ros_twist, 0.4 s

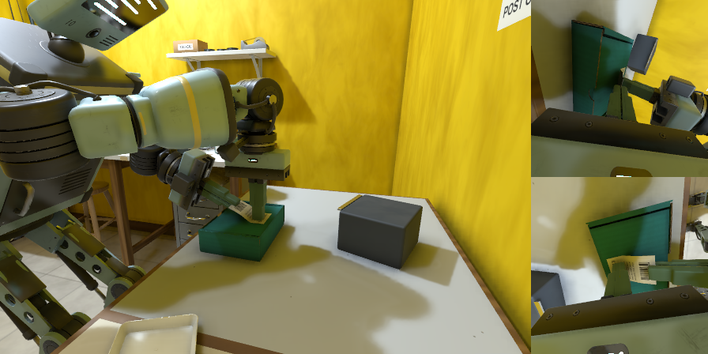R 632 -107 816, 0 1 -100, -100 9 0, 0. L 577 -98 829, 90 -9 -42, 42 -4 91, 0. Base. Camera 763 -614 1028, -22 94 -26, 97 22 0

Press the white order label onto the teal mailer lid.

right_twist: {linear: {x: 0.000, y: 0.000, z: 0.000}, angular: {x: 0.00, y: 0.00, z: 0.00}}
right_gripper: {position: 0.000}
left_twist: {linear: {x: -0.002, y: 0.001, z: 0.001}, angular: {x: 0.00, y: 0.00, z: 0.00}}
left_gripper: {position: 0.015}
cmd_vel: {linear: {x: 0.000, y: 0.000}, angular: {z: 0.000}}
